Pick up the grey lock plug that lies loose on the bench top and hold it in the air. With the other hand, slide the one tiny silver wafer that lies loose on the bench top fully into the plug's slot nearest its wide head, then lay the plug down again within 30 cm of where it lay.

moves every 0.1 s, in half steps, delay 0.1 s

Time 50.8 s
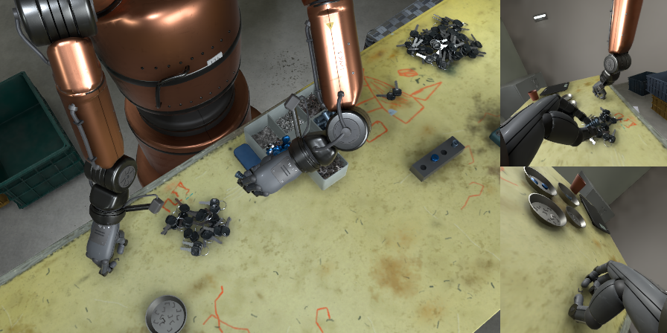C561 R418729324499600497464496407007t514525590i515553591m506536561r491534554e426614378 L487696352444578527560516579000t513470605i513450606m506463557r492465550e514626420

R503494499500468500500t500501500
R503498499500470500500t501500500m499500501r500500501
R504500498500470500500
R503500499500470500500i500499500m499500500
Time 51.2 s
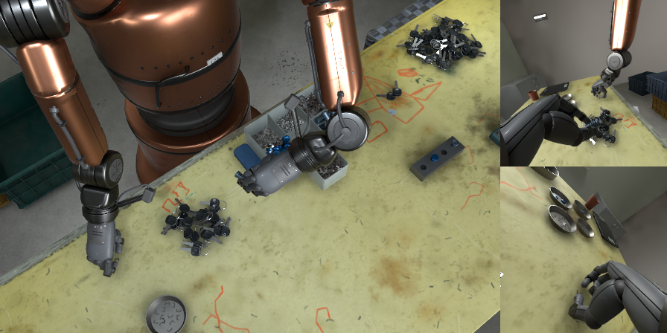C561 R419728324499600496489496401007t515525590i515553591m505536562r491534555e415611375 L487696352444578527560516579000t513470605i513450606m506463557r492465550e514626420

R501500498499472497500m500500499r500500499
R500500500499482497500
R500500500500494500500
Rm500500501r500500501
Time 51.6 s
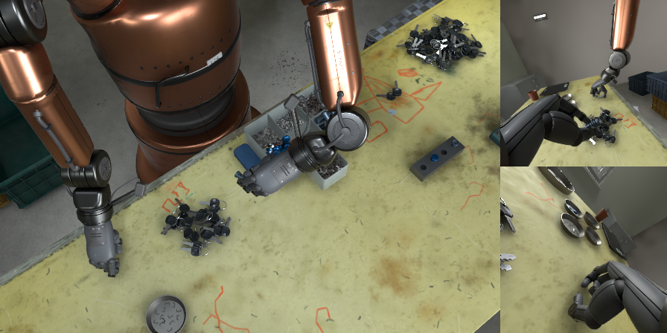C561 R419728324500600496503496400007t515525590i515552591m505536561r491534554e409611374 L486696352444578527560516579000t513470605i513450606m506463557r492465550e514626420

Rt500502500i500501500m500500502
hold
R497502501r500500501
R499504502
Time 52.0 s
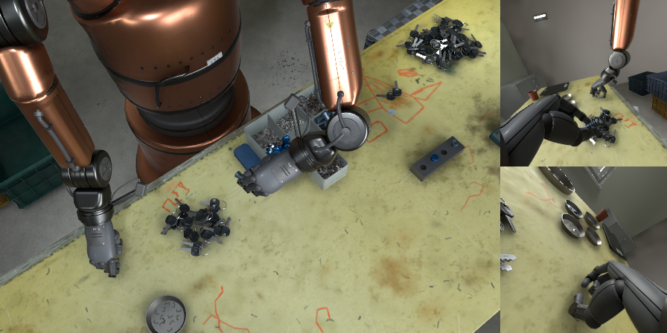C561 R419728324500600496503496400006t515526590i515553592m505536562r491534555e409612374 L486696352444578527560516579000t513470605i513450606m506463557r492465550e514626420

R500506500
R500506500
hold
hold
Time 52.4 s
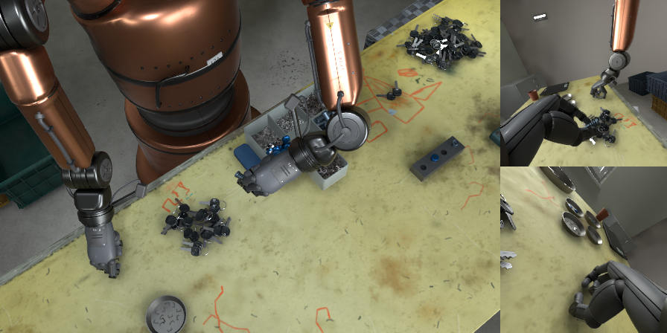C561 R419729323500600496503496400005t515527590i515553591m505536563r491534556e409613374 L486696352444578527560516579000t513470605i513450606m506463557r492465550e514626420

hold
Rt499500501i500499501
hold
hold
hold
Rt500499500
hold
hold
hold
hold
Ri499500500
hold
hold
hold
hold
hold
Rt500500501
hold
Ri499501500
hold
hold
hold
Rt500499501
hold
hold
hold
Rt501498501
Ri500499501
hold
Ri500499500
hold
hold
Rt500499500
hold
hold
hold
hold
Ri499501500
hold
Rt499499501
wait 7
Ri500500501
hold
hold
hold
hold
hold
Rt500500501
hold
Ri499500500
hold
hold
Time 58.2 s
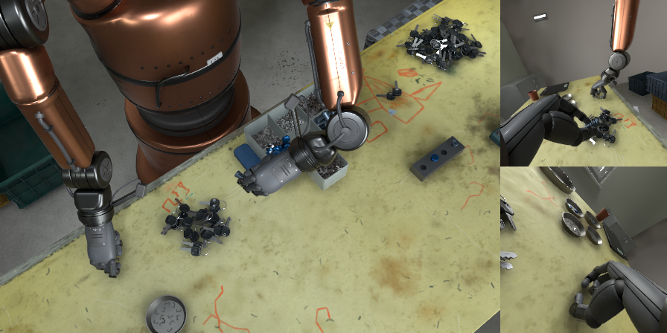C561 R419729324500600496503496400005t515527591i515552592m505536563r491534556e409612374 L486696352444578527560516579000t513470605i513450606m506463557r492465550e514626420

hold
hold
Rt501500500
hold
hold
R500496500502500501500t500498500i499501500
R499494502503500499500
R500494500t500499500i500501500
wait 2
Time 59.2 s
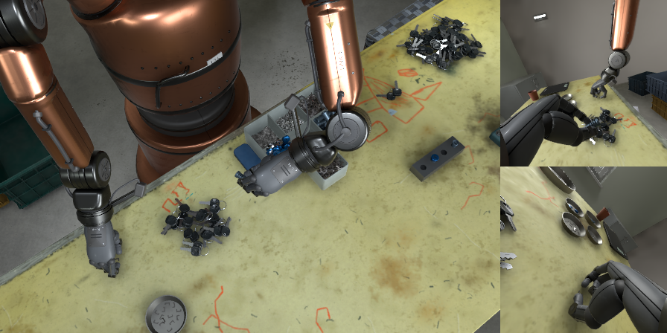C561 R419728324500600498503498400007t515525591i515553592m505536563r491534556e409612374 L487696352444578527560516579000t513470605i513450606m506463557r492465550e514626420

hold
R500502500
R499506502
R499506502
R500502500
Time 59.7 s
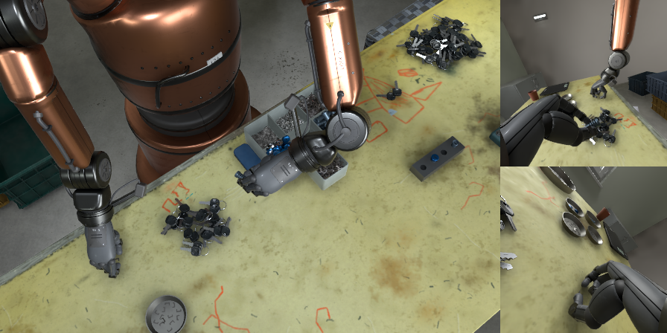C561 R419729324500600497503497400007t515525591i515554592m505536563r491534556e409612374 L486696352444578527560516579000t513470605i513450606m506463557r492465550e514626420

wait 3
R500500500
hold
hold
Rt500505500i501495500 Lt499496498
hold
Ri500495500
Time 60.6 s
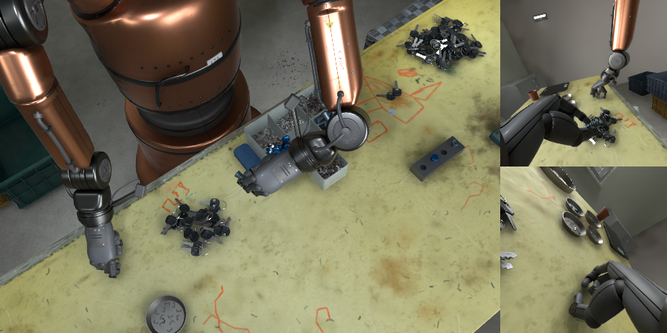C561 R419729324500600497503497400004t515528590i515551592m505536563r491534556e409612374 L486696352444578527560516579000t513470604i513450606m506463557r492465550e514626420

Rt500502500i500495500
Rt500502500i500495500
Rt500502500i501495500
Rt500503500
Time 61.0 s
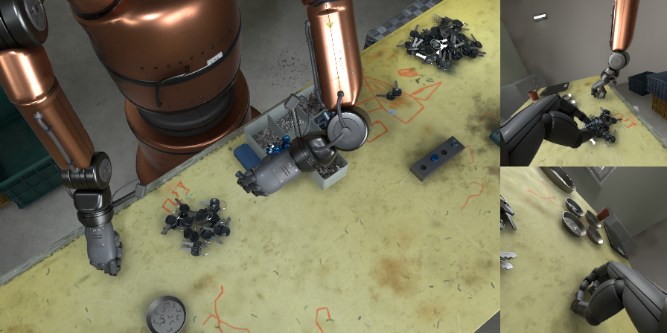C561 R419729324500600497503497400000t515531590i516545591m505536563r491534556e409612374 L487696352444578527560516579000t512470604i513450606m506463557r492465550e514626420

Rt500500499i500499500
Rm500500499r500500499
Rt500500499i500499500
Rt500501500m500500499
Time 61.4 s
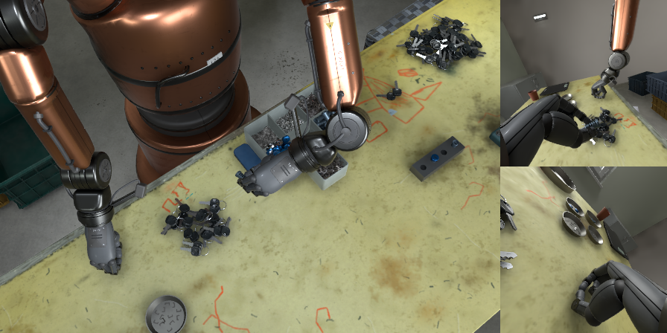C561 R419729324500600497503497400000t515531590i516543591m505536562r491534555e409612374 L487696352444578527560516579000t512470604i513450606m506463557r492465550e514626420

Rm500500499r500500499
Lt502495499
R500496500
R500490500
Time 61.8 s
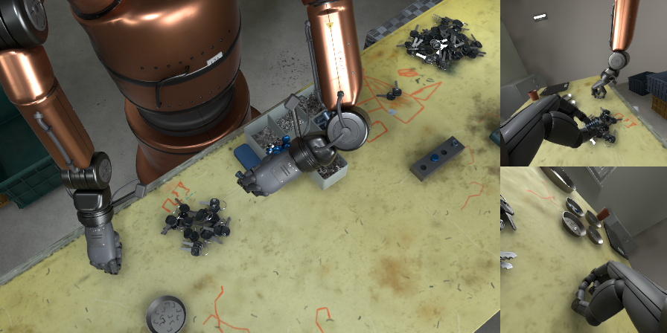C561 R419729324500600497503497400000t515532590i516543592m505536561r491534554e409612374 L487696352444578527560516579000t513470604i513450606m506463557r492465550e514626420

R500488500
R499492502
hold
hold
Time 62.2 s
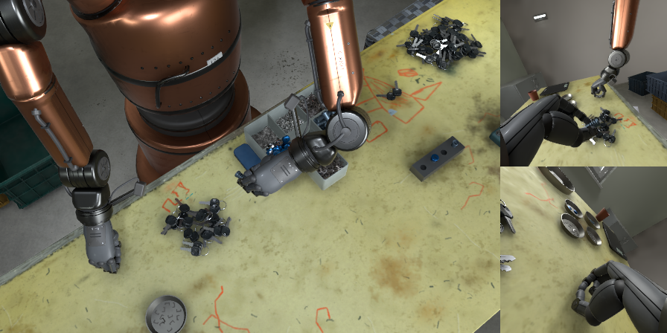C561 R419727324500600497503497400000t515532590i516543592m505536561r491534554e409611374 L486696352444578527560516579000t514470604i513450606m506463557r492465550e514626420

hold
R500498500500530500500i500501500
R499498502500560500500t500498500i499504500r500500501
R502496504500566500500t500495500i499508500m500500501 L502498501500498500500
R500496504500562500500t500494500i499509500e616516540
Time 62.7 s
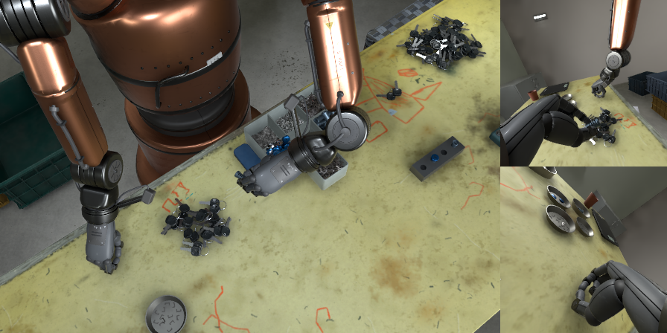C561 R419727324500600498475498403000t515531590i516545592m505536561r491534554e418611376 L487696352444578527560516579000t514470604i513450606m506463557r492465550e514626420

R496496502500552500500i499506500r500500501
R500496500499538502500
R503496499499530502500e559524530
R503496499498528499500
